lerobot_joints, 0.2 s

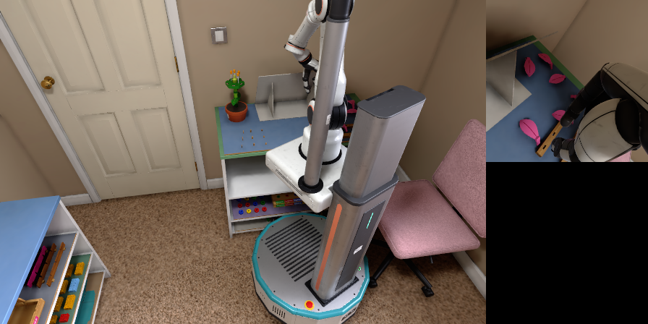R joints 23 7 126 -65 58 96, 437 -294 1003, 1 1 -100, -18 -98 -1, 9, tips 21 45 177, 22 87 179, 9 62 105, -14 57 94, -30 55 84. Torso joints 576. Base. Camera -574 730 1766, 64 -37 -67, -53 -85 -4
{"j1.pos": 23.2, "j2.pos": 6.6, "j3.pos": 125.9, "j4.pos": -64.7, "j5.pos": 58.1, "j6.pos": 95.8, "grip.pos": 6, "thumb_x.pos": 21.4, "thumb_y.pos": 44.7, "thumb_z.pos": 176.7, "index_x.pos": 22.1, "index_y.pos": 87.5, "index_z.pos": 178.7, "middle_x.pos": 9.1, "middle_y.pos": 61.9, "middle_z.pos": 105.4, "ring_x.pos": -14.2, "ring_y.pos": 57.0, "ring_z.pos": 93.6, "little_x.pos": -30.5, "little_y.pos": 55.1, "little_z.pos": 84.0, "t1.pos": 576.1, "forward.pos": 0.0, "left.pos": 0.0, "turn_left.pos": 0.0}

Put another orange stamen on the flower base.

{"j1.pos": 28.8, "j2.pos": 8.5, "j3.pos": 126.7, "j4.pos": -65.6, "j5.pos": 59.1, "j6.pos": 100.2, "grip.pos": 6, "thumb_x.pos": 21.5, "thumb_y.pos": 44.5, "thumb_z.pos": 176.8, "index_x.pos": 21.9, "index_y.pos": 87.8, "index_z.pos": 178.7, "middle_x.pos": 8.3, "middle_y.pos": 61.7, "middle_z.pos": 105.5, "ring_x.pos": -14.2, "ring_y.pos": 57.0, "ring_z.pos": 93.6, "little_x.pos": -30.2, "little_y.pos": 55.0, "little_z.pos": 83.9, "t1.pos": 576.1, "forward.pos": 0.1, "left.pos": 0.0, "turn_left.pos": 0.0}
